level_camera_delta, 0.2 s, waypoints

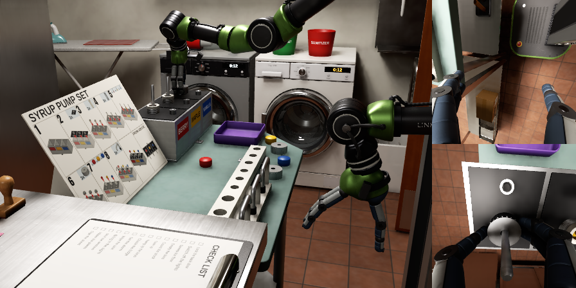R -131 385 1638, 0 100 -1, -13 -1 -99, 50, tips 0 -34 144, 12 33 146, -12 34 146. L 254 494 820, -24 97 6, 93 25 -26, 126, tips 0 75 145, 12 -74 147, -12 -74 147. Base. Camera 1340, 0 34 94, 100 1 0

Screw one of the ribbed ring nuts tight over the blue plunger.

R501499500502463500476t500518495i500485497m500485497 L500500500i500500500m500500500 B500500500
